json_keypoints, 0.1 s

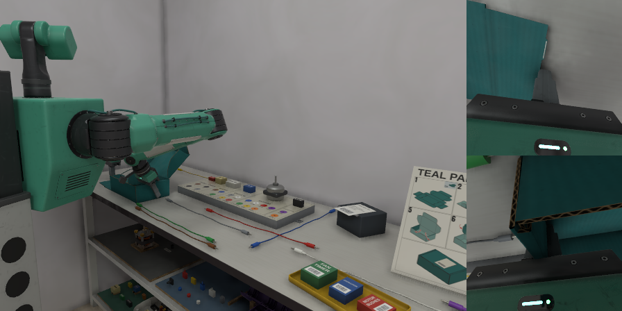R 530 -53 801, 42 -18 -89, 39 92 0, 9. L 672 324 794, -1 -1 -100, 38 92 -1, 0. Base. Camera -639 -918 1254, 90 39 -19, 40 -92 1
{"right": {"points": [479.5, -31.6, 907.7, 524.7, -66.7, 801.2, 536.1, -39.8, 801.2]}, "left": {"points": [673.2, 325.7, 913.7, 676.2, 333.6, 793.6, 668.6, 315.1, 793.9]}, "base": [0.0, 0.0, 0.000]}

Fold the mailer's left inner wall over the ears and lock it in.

{"right": {"points": [478.1, -30.7, 902.0, 525.4, -65.4, 796.4, 536.1, -40.5, 796.5]}, "left": {"points": [678.2, 336.4, 924.1, 675.7, 330.1, 803.8, 668.1, 311.8, 806.6]}}
